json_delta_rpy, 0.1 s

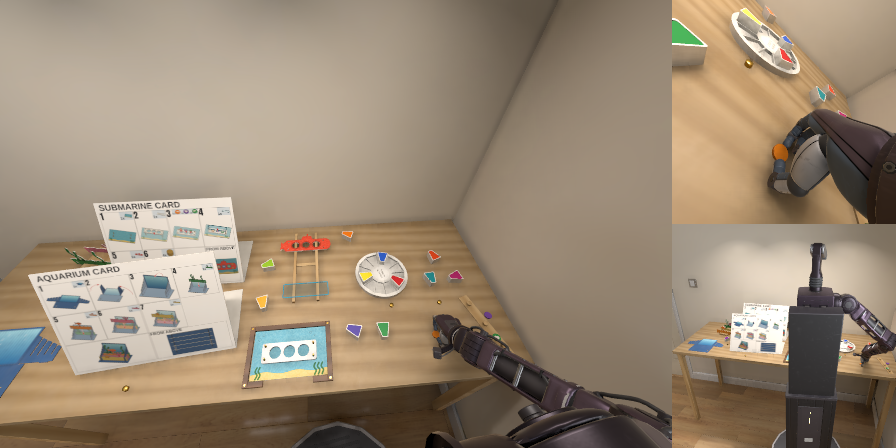R 342 -375 -3, 0 0 -100, 98 -20 0, 10, tips 14 22 90, 15 53 91, 6 37 61, -8 34 55, -18 33 50. Base. Camera 129 -20 764, 68 -14 -71, -21 -98 0

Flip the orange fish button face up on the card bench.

{"arm": {"grip": 0.06, "thumb": {"thumb_x": 0.1, "thumb_y": 1.2, "thumb_z": 0.1}, "index": {"index_x": 0.2, "index_y": -1.2, "index_z": -0.1}, "middle": {"middle_x": 0.0, "middle_y": 0.1, "middle_z": -1.2}}}
